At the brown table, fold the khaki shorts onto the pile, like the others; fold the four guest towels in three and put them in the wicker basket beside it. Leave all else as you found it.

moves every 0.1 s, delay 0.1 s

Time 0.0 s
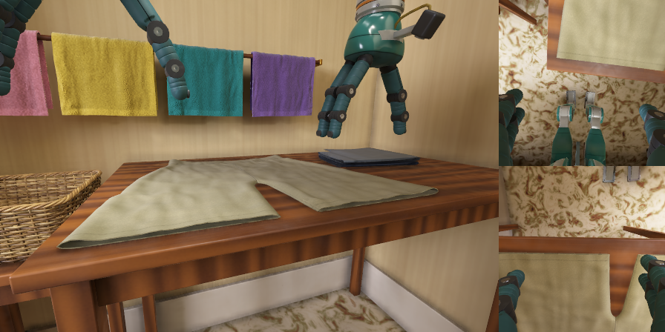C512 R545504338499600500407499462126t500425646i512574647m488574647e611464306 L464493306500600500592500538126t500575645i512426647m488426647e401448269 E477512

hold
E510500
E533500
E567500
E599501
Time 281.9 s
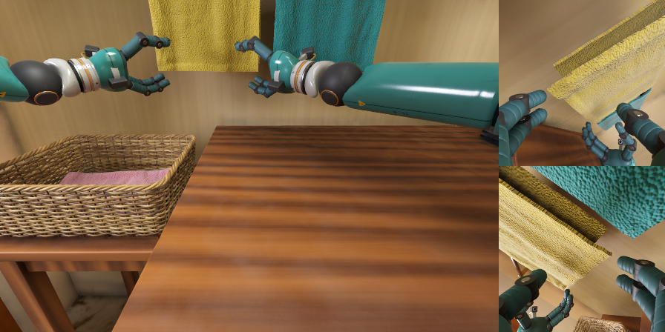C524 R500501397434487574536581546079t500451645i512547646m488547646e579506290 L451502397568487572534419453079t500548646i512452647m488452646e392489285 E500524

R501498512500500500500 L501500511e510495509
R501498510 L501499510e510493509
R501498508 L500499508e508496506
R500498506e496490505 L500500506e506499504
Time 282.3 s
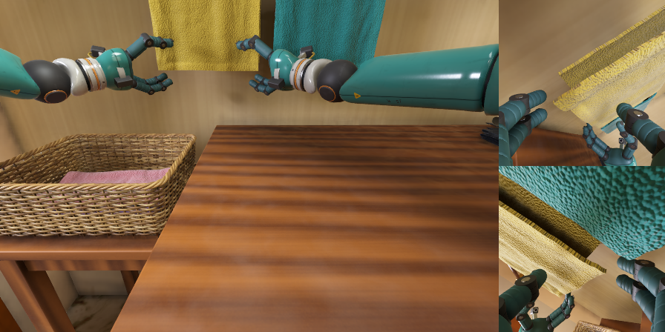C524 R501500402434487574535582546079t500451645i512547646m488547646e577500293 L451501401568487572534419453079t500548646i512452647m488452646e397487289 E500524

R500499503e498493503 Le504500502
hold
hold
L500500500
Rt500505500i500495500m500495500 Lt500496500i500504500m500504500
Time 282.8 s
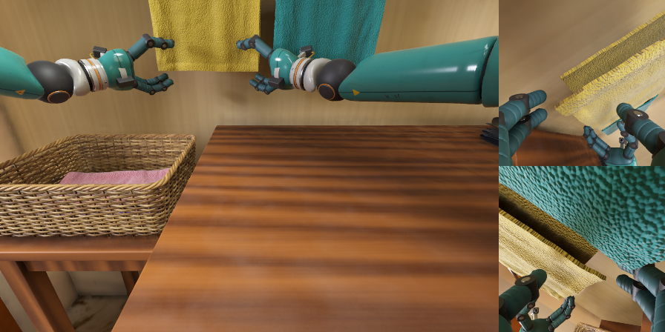C524 R501500403434487574535582546079t500451645i512547646m488547646e576498295 L451502402568487572534418453079t500548646i512452647m488452646e399487290 E500524

Rt500513500i500488500m500488500 Lt500488500i500512500m500512500
Ri500488500m500488500 Li500512500m500512500
Rt500511500i500488500m500488500 Lt500490500i500512500m500512500
Rt500503500i500497500m500497500 Lt500498500i500502500m500503500
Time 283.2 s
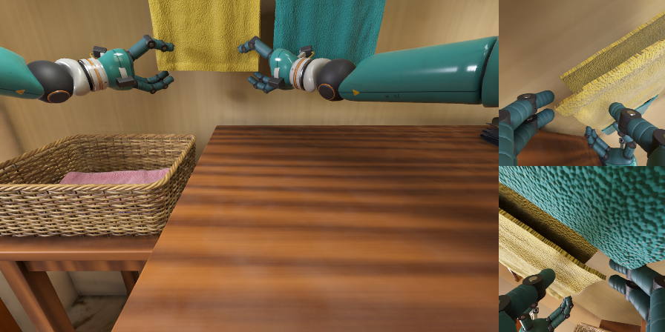C524 R501500403434487574535582546058t500462645i512537646m488537646e576498295 L451502402568487572534418453059t500538646i512463647m488462647e399487290 E500524

Rt500511498i500491499m500491499 Lt500489498i500509499m500509499
Rt500502500i500499500m500499500 Lt500498500i500501500m500501500
Rt500511498i500491499m500491499 Lt500489498i500509499m500508499
Rt500499501i500500501m500500501 Lt500500501i500500501m500500501
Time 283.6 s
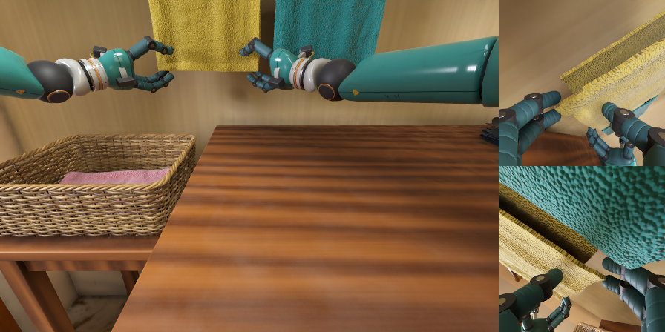C524 R501500403434487574535582546044t500470645i512531646m488531646e576498295 L451502402568487572534418453046t500532645i512468646m488469646e399487290 E500524

R500499500t500498501 L500499500t500493499i500506499m500506499
Re501496502 Lt500503501i500499500m500499500
R500498501i500501500m500501500 L500498500i500499500m500499500
R500498501 L500498500500499500500
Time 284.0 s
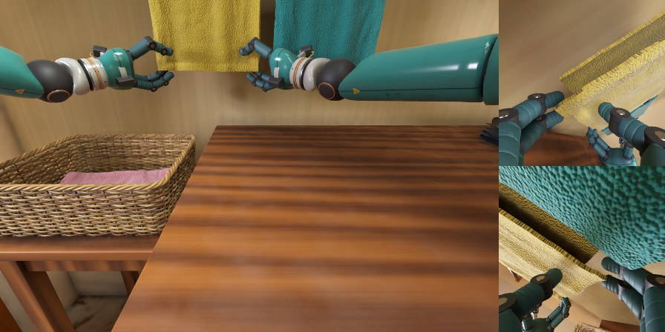C524 R501500403434487574535582546044t500469646i512530647m488530647e576497295 L451501402568487572534418453040t500528645i512472646m488472646e399487290 E500524

R499499500 L500498500
R499498500 L500499500t500501500
Re501496501 L500498500
R500499500
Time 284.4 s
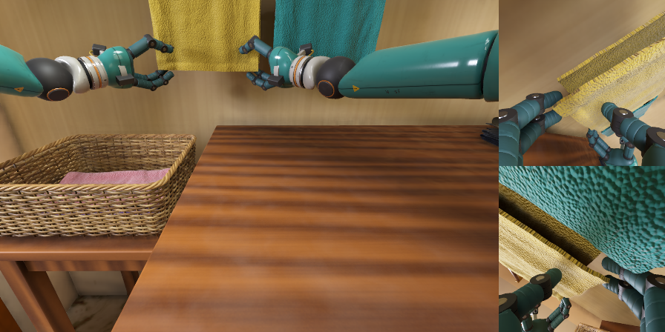C524 R501499403434487574536582546045t500469646i512530647m488530647e576496295 L451501402567487573535418454044t500531645i512470646m488470646e398487290 E500524

L500499500
R500499500 L500499500
hold
hold
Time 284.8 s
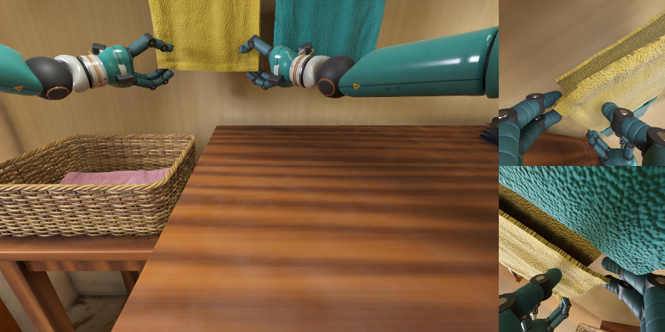C524 R501499403434487574536582546045t500468646i512530647m488530647e576495295 L451500402567487573535419454045t500531645i512470646m488470646e398486290 E500524

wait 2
R500500499t500505500i500495500m500495500 Lt500495500i500505500m500505500
L500500499
R500500498t500505500i500495500m500495500 L500500498t500495500
Rt500505500i500495500m500495500 L499499498t500495500i500505500m500504500
R500500498t500505500i500495500m500495500 L500499498t500495500i500505500m500504500
